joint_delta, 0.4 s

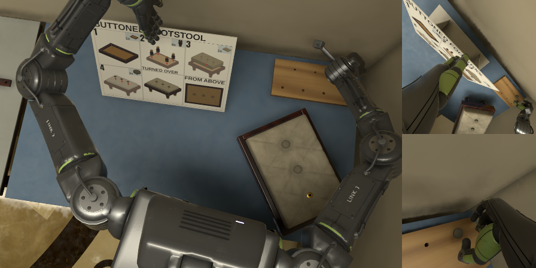R joints 83 24 -122 55 61 -51 90, 658 -284 60, -2 -2 -100, 82 -58 0, 22, tips 16 21 106, 17 73 107, 6 44 74, -10 40 66, -21 39 60. L joints 78 49 -48 90 98 -102 137, 515 204 391, 13 -88 -46, 1 -46 89, 30, tips 55 -104 75, 27 -144 97, 4 -154 102, -18 -145 98, -40 -123 85. Torso joints 456. Base. Camera 113 21 1236, 17 6 -98, 31 -95 0

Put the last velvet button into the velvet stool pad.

R461483506454487530504501t500499500i500501500m500500499r500500500l500500500 L500500500500500500500501t500500500i500500500m500500500r500500500 B500500500
